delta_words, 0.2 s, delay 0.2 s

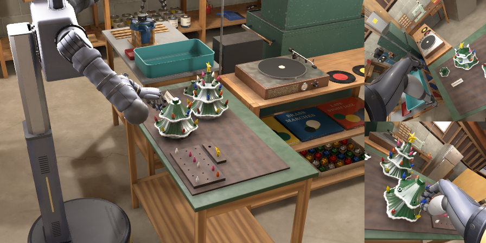R -113 1068 1898, 32 94 13, 93 -34 14, 4, tips 15 37 124, 24 55 126, 6 56 125, -10 43 57, -22 42 52. L -146 729 2264, 0 100 0, -94 0 -35, 96, tips 15 12 123, 21 -106 124, 4 -106 125, -13 -107 122, -28 -104 102. Base. Camera 2037, 0 52 86, 100 1 0

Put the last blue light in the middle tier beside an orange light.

R down 11 away 14 tipaway 0 close 4t501508497i499495498m500497499r500500500l501499501 L near 1 B500500500
